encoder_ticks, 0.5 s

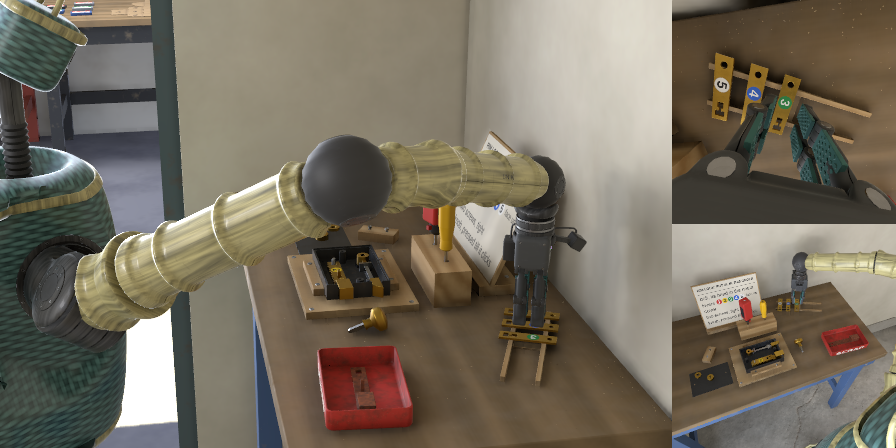R joints 144 49 26 93 -58 -73 66, 756 -475 65, 1 0 -100, -72 -69 -1, 31. Torso joints 465. Base. Camera -382 -1690 852, 49 79 -36, 85 -53 0
3681,2606,2346,3103,1392,1221,2798,31,465,0,0,2048

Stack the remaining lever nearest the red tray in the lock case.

3657,2608,2340,3114,1380,1253,2812,31,465,0,0,2048
